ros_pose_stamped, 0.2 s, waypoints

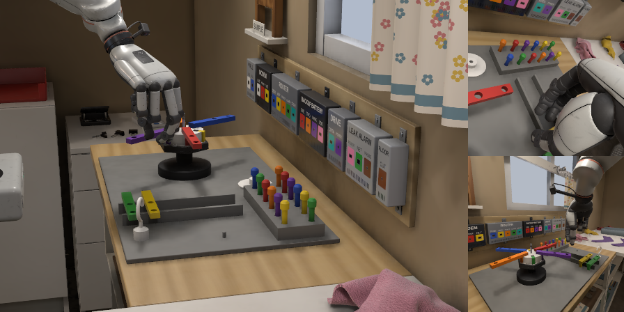R 478 -138 161, 0 0 -100, 60 -80 0, 23, tips 21 44 177, 34 88 178, 9 89 178, -14 57 94, -30 55 85. Base. Camera 243 -1760 583, 23 93 -28, 97 -24 0
pose: {position: {x: 0.4783, y: -0.1383, z: 0.1610}, orientation: {x: -0.948, y: -0.319, z: -0.003, w: 0.001}}
gripper: {position: 0.0227}
thumb: {thumb_x: 0.0209, thumb_y: 0.0443, thumb_z: 0.1769}
index: {index_x: 0.0341, index_y: 0.0880, index_z: 0.1780}
middle: {middle_x: 0.0092, middle_y: 0.0886, middle_z: 0.1780}
ring: {ring_x: -0.0138, ring_y: 0.0574, ring_z: 0.0938}
little: {little_x: -0.0300, little_y: 0.0553, little_z: 0.0848}
base: {forward: 0.0000, left: 0.0000, turn_left: 0.000}

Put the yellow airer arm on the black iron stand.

pose: {position: {x: 0.4722, y: -0.1573, z: 0.1551}, orientation: {x: -0.919, y: -0.394, z: -0.007, w: 0.000}}
gripper: {position: 0.0229}
thumb: {thumb_x: 0.0209, thumb_y: 0.0447, thumb_z: 0.1769}
index: {index_x: 0.0340, index_y: 0.0881, index_z: 0.1780}
middle: {middle_x: 0.0093, middle_y: 0.0892, middle_z: 0.1780}
ring: {ring_x: -0.0139, ring_y: 0.0574, ring_z: 0.0926}
little: {little_x: -0.0304, little_y: 0.0556, little_z: 0.0846}
